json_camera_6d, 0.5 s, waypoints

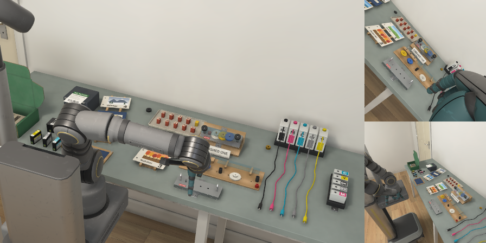R 37 167 1295, -7 82 57, 31 -52 79, 61, tips 13 -11 103, 13 89 104, 5 37 63. Base. Camera 1166, 7 -82 -56
{"arm": {"position": [0.037, 0.167, 1.295], "rotation": [-0.947, -0.230, 0.222, 0.313, -0.520, 0.795], "gripper": 0.061, "thumb": [0.013, -0.011, 0.103], "index": [0.013, 0.089, 0.104], "middle": [0.005, 0.037, 0.063]}, "base": [0.000, 0.000, 0.000]}

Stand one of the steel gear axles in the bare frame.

{"arm": {"position": [0.035, 0.167, 1.294], "rotation": [-0.948, -0.229, 0.223, 0.313, -0.520, 0.795], "gripper": 0.061, "thumb": [0.013, -0.010, 0.103], "index": [0.014, 0.089, 0.104], "middle": [0.005, 0.037, 0.063]}, "base": [0.017, -0.032, -0.022]}
